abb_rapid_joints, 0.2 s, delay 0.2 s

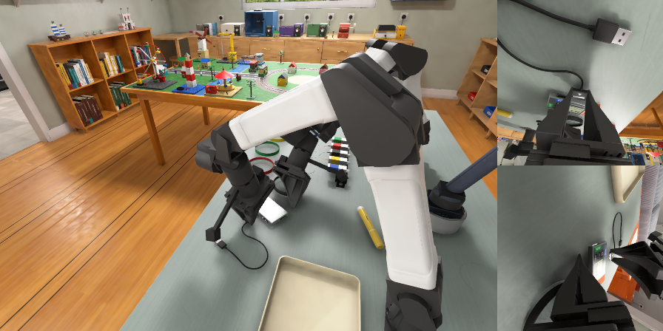R joints 44 31 110 -4 64 64, 331 117 12, 13 74 -66, 11 65 75, 0. L joints 8 24 98 60 68 -95, 417 227 17, -8 -37 -92, 98 -22 0, 25. Camera 207 589 478, 40 -71 -58, -88 -47 -3
T_ROB_R: MoveAbsJ [44.1,30.9,109.9,-3.5,63.7,64.0], vmax, fine, tool0;
T_ROB_R: g_MoveTo 0.0;
T_ROB_L: MoveAbsJ [7.8,24.2,98.0,59.7,67.7,-95.4], vmax, fine, tool0;
T_ROB_L: g_MoveTo 24.8;

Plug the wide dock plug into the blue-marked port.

T_ROB_R: MoveAbsJ [44.1,30.9,109.9,-4.2,64.1,64.5], vmax, fine, tool0;
T_ROB_L: MoveAbsJ [7.8,24.6,97.5,61.0,67.8,-97.0], vmax, fine, tool0;
T_ROB_L: g_MoveTo 14.8;
